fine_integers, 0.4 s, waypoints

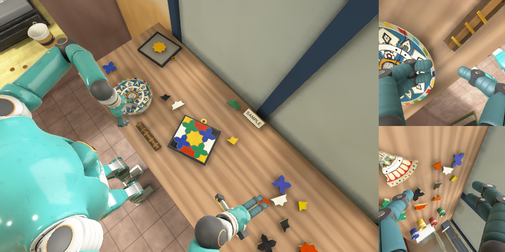R 477 -517 996, 54 -36 -76, 83 10 55, 96, tips 0 -59 145, 12 58 146, -12 51 146. L 366 102 891, 6 -2 -100, -76 -65 -3, 40, tips 0 34 134, 12 -22 131, -12 -23 131. Base. Camera 389 -332 1636, 19 26 -94, 76 -65 -3
47717,-51675,99598,17404,17151,1867,9644,0,-5886,14531,1151,5840,14608,-1152,5095,14570,36605,10153,89098,-28437,13174,-929,3958,0,3398,13378,1152,-2222,13075,-1151,-2319,13100,0,0,0

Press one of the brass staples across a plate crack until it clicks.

47717,-51694,99646,17398,17148,1879,9609,0,-5859,14535,1151,5811,14631,-1151,5067,14571,36256,6196,89146,-30260,8776,-615,2203,0,2389,12943,1152,-1498,13046,-1151,-1430,13053,4,-3,0
